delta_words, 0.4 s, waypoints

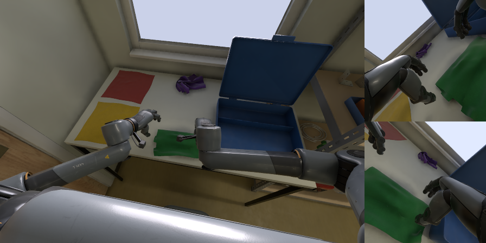R 72 606 336, -1 100 3, 11 -3 99, 64, tips 17 7 123, 27 87 125, 6 87 124, -16 87 121. L -136 605 379, 12 97 20, -43 24 -87, 64, tips 17 -7 123, 27 -87 125, 6 -87 125, -16 -87 121. Base. Head 10 56. Camera 1476, 0 83 56, 100 0 0

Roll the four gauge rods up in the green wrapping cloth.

R right 30 down 13 near 2 tipright 4 open 1t500500500i500500500m500501500r500500500 L right 12 down 14 near 13 tipnear 12 ccw 15 tipleft 4t500500500i500500500m500500500r500500500 B500500500
